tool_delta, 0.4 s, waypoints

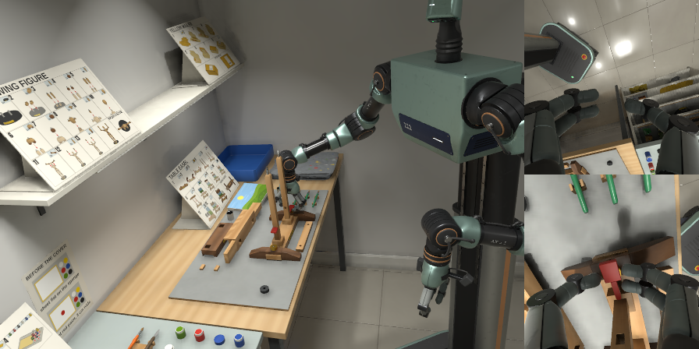R -14 930 1598, -5 100 7, 86 8 -51, 25, tips 0 -22 129, 12 20 131, -12 20 131. L 303 813 830, -7 100 2, -63 -3 -78, 32, tips 0 25 130, 12 -24 131, -12 -24 131. Base. Camera 992, -6 42 90, 99 15 0

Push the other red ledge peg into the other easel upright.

R503500505488487475501t500500500i500500500m500501500 L500500500t500501500i500500500m500500500 B500500500
